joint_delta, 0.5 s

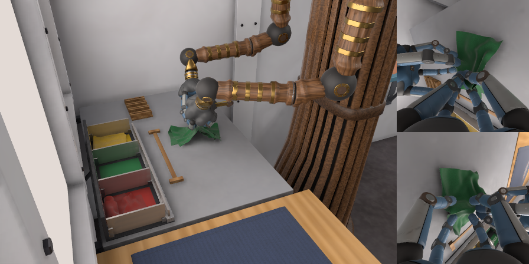R joints -21 -15 30 99 49 -85 -46, 449 -177 54, 13 65 -75, 80 38 46, 50, tips 0 -35 179, 35 0 179, 0 34 179, -35 0 179. L joints -41 -1 15 92 35 -79 -28, 466 -125 76, -7 -60 -80, -64 64 -42, 2, tips 0 11 180, 7 0 182, -2 -10 181, -14 -3 180. Torso joints 604. Base. Camera 867 998 794, -29 -79 -54, -94 35 -2

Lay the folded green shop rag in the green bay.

R501503501478499513484486t500508500i492500500m500491500r507500500 L500500500500500500500498t500484491i475500486m501523485r521503487 B500500500
